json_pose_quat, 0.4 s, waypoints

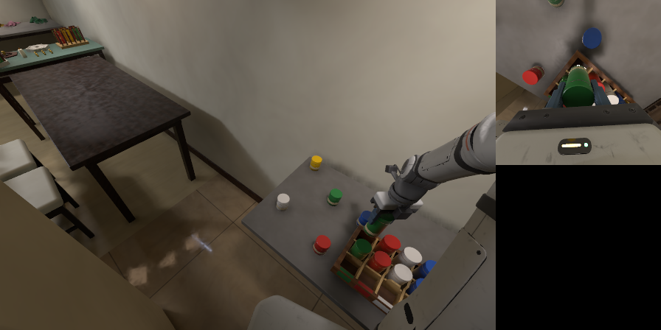R 494 -48 174, 0 1 -100, 45 -89 -1, 48. Base. Camera -3 184 773, 64 30 -71, 42 -91 0
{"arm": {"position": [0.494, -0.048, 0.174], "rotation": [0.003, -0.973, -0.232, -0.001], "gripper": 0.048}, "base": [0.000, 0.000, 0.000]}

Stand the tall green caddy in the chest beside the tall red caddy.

{"arm": {"position": [0.492, -0.051, 0.161], "rotation": [0.002, -0.973, -0.233, -0.002], "gripper": 0.040}}
